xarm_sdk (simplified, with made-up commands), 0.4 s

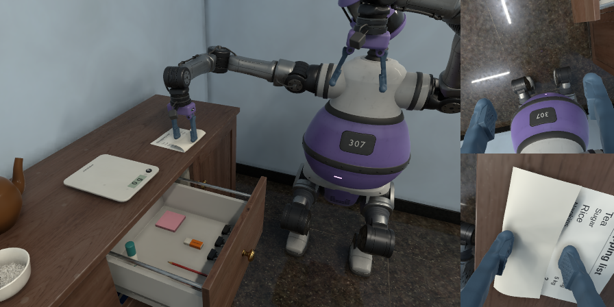R 407 -572 243, 1 6 -100, -5 -100 -6, 54. L 442 -50 510, 0 0 -100, 0 -100 0, 100. Camera 1236 -69 753, -79 -32 -52, -37 93 0
right.set_servo_cartesian([406.7, -572.5, 242.9, -176.5, -0.2, -2.8])
right.set_gripper_position(460)
left.set_servo_cartesian([441.9, -50.2, 510.2, 180.0, 0.0, 0.0])
left.set_gripper_position(850)

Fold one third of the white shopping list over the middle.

right.set_servo_cartesian([407.0, -572.4, 236.9, -181.6, 0.0, -2.8])
right.set_gripper_position(461)
left.set_servo_cartesian([442.2, -50.7, 510.0, 180.0, 0.0, 0.0])
